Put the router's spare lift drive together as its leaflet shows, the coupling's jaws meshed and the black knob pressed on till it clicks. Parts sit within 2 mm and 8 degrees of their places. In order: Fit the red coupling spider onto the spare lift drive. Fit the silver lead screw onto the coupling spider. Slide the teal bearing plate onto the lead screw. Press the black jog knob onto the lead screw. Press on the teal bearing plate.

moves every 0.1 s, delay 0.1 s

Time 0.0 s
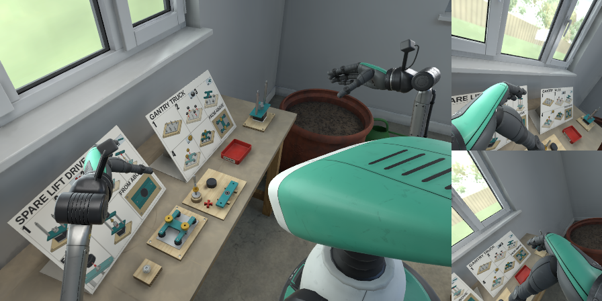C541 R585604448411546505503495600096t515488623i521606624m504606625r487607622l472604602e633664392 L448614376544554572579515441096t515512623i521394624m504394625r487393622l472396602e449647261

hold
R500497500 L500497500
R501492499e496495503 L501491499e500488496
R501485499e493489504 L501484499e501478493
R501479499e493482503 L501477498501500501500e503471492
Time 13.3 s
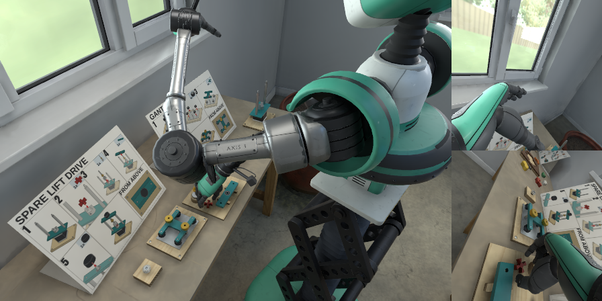C541 R488705419486597517423500437025t515519624i515574625m506543575r490540566l479539559e584632462 L487574480550554568574514434096t515512623i521394624m504394625r487393622l472396602e482598359

hold
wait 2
Rt500506500i500495500
Rt500512500i500489500
Rt500512500i500488500
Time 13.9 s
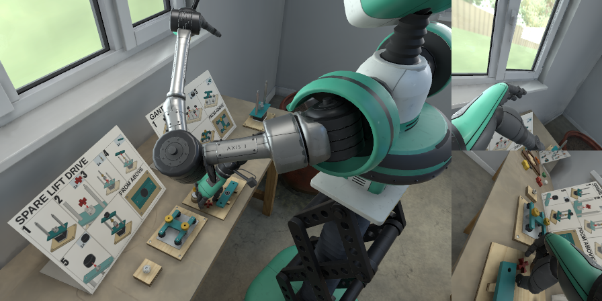C541 R488706419486597517423500437023t515520624i515573625m506543575r490540566l479539559e585632461 L487574481550554568574515434096t515512623i521394624m504394625r487393622l472396602e482598359

Rt500506500i500493500
Rt500505499i500495499m500500498r500500499l500500499
Rt500508498i501492498m500500497r500500497l500500497
Rm500500497
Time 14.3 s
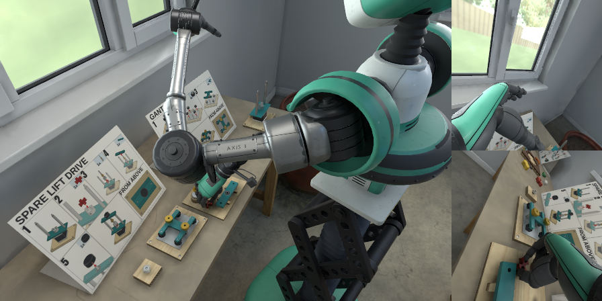C541 R488706419486597517423500437007t515531624i515563626m506543574r490540566l479539559e585632461 L487574480550554568574515434096t515512623i521394624m504394625r487393622l472396602e482598359

Rm500500497r500500497l501500497
Rm500500497r500500497
Rm500500497r500500497l501501498
Rm500500497r500500497l500501498
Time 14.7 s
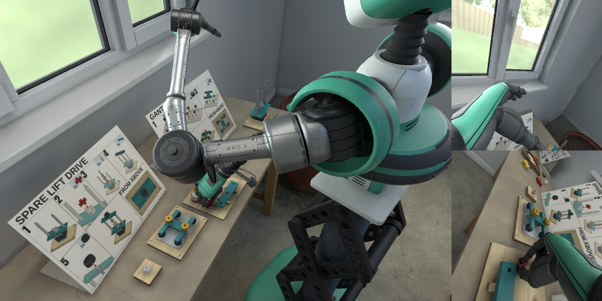C541 R488706419486597517423500437004t515533624i516561625m507543570r490540562l479539556e585632461 L487574480550554568574515434096t515512623i521394624m504394625r487393622l472396602e482598359

R500494500
R500483500m500500497r500501498l500501498
R500469500
R501458500e496483521
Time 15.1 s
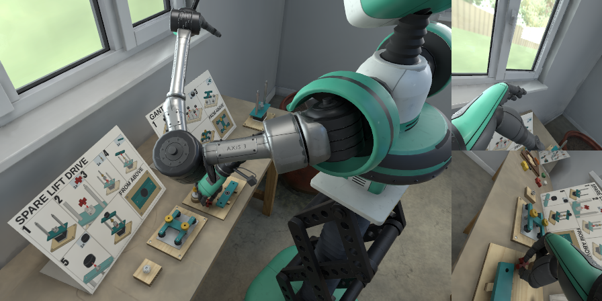C541 R488703419486597517423500437004t515533624i516561625m507544567r491541559l479540553e585632463 L487574480550554568574515434096t515512623i521394624m504394625r487393622l472396602e482598359

R502451503500501500500m500501499r499501499e496479526
R505448509499502500500e501481527
R510453519497504502500
R515461532494507506500
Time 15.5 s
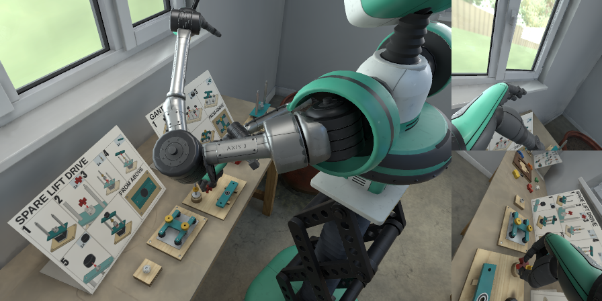C541 R489684421485597517422499438005t515533624i516561625m507544565r490542558l479541552e585626472 L487574480550554568574515434096t515512623i521394624m504394625r487393622l472396602e482598359

R519473541492508510500e543507532
R521483544491509512500e552512527
R522489545491509513500
R522492547492509514500
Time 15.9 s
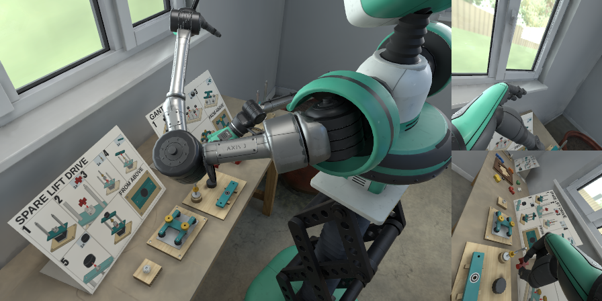C541 R495671436474596510417483447005t515533624i516561625m507545565r490542558l479541552e600627485 L487574481550554568574515434096t515512623i521394624m504394625r487393622l472396602e482598359

R522493548494510512500
R523493549496512508500
R523492550498512505500
R522491551499512502500
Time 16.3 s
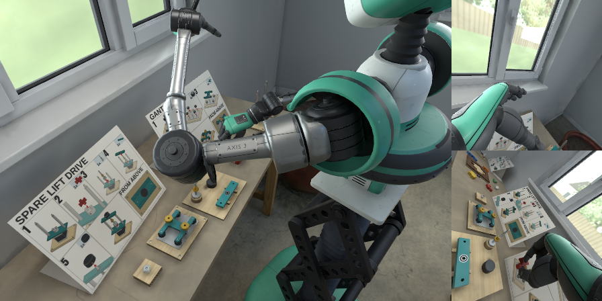C541 R504667455460591507414465462005t515533624i516561625m507545565r490542558l479541552e622629492 L487574481550554568574515434096t515512623i521394624m504394625r487393622l472396602e482598359

R521491551500513500500
R522491550500513499500
R522491549500513499500
R522491549500513500500
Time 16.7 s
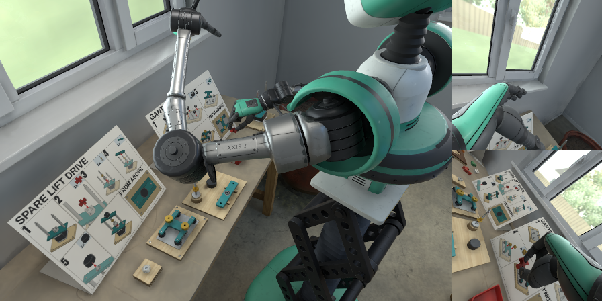C541 R513663477460591513410463478005t515533624i516561625m507545565r490542558l479541552e636625495 L487574481550554568574515434096t515512623i521394624m504394625r487393622l472396602e482598359

R521491549500512500500
R521491550500512500500
R521490550500513500500
R522491550500513500500
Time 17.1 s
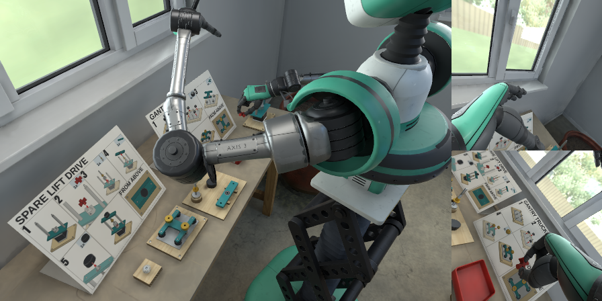C541 R522659497463591520407463494005t515533624i516561625m507545565r490542558l479541552e646620497 L487574480550554568574515434096t515512623i521394624m504394625r487393622l472396602e482598359

R522491550500513498500e515483505
R521491550500513496500e511482506
R519490548499513493500
R518491545498513489500
